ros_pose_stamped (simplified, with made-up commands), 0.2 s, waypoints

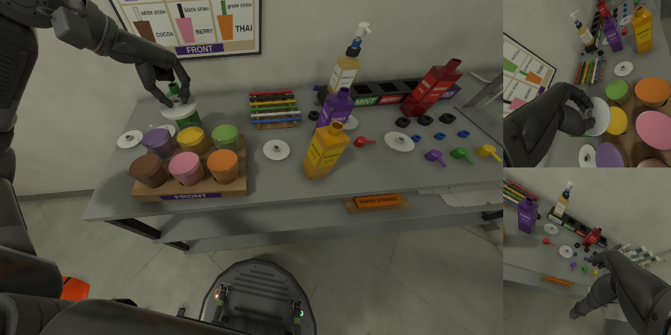R 382 -431 280, 0 0 -100, 100 0 0, 96, tips 15 -12 123, 21 106 124, 4 106 125, -13 107 122, -28 104 102. L 477 256 198, 1 0 -100, -76 65 0, 16, tips 15 -33 124, 24 -63 125, 5 -63 125, -10 -42 56, -22 -42 51. Base. Head 10 45. Camera 167 14 427, 54 12 -83, 17 -98 -3
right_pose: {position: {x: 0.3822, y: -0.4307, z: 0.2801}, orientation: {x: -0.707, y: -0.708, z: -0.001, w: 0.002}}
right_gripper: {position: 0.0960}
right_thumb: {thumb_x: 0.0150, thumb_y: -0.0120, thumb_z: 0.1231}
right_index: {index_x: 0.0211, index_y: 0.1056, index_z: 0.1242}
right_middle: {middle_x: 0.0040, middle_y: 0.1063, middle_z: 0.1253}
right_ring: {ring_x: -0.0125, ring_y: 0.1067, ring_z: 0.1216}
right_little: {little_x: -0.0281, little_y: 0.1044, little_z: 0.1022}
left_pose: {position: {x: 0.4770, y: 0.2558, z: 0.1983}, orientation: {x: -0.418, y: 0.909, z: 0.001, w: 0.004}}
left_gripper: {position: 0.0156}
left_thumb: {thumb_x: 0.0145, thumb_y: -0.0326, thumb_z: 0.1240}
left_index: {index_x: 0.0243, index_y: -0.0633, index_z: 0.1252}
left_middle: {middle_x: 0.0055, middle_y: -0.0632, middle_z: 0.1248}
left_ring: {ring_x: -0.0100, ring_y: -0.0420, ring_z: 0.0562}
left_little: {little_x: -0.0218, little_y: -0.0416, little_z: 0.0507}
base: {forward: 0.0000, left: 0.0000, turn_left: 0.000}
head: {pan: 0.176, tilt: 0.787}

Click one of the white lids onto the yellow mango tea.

right_pose: {position: {x: 0.3822, y: -0.4306, z: 0.2802}, orientation: {x: -0.707, y: -0.708, z: -0.001, w: 0.002}}
left_pose: {position: {x: 0.4608, y: 0.2453, z: 0.1595}, orientation: {x: -0.420, y: 0.907, z: -0.001, w: -0.001}}
left_gripper: {position: 0.0007}
left_thumb: {thumb_x: 0.0170, thumb_y: -0.0490, thumb_z: 0.1185}
left_index: {index_x: 0.0228, index_y: -0.0548, index_z: 0.1233}
left_middle: {middle_x: 0.0054, middle_y: -0.0560, middle_z: 0.1222}
left_ring: {ring_x: -0.0104, ring_y: -0.0415, ring_z: 0.0568}
left_little: {little_x: -0.0214, little_y: -0.0416, little_z: 0.0505}
base: {forward: 0.0000, left: -0.0001, turn_left: 0.000}
head: {pan: 0.175, tilt: 0.786}
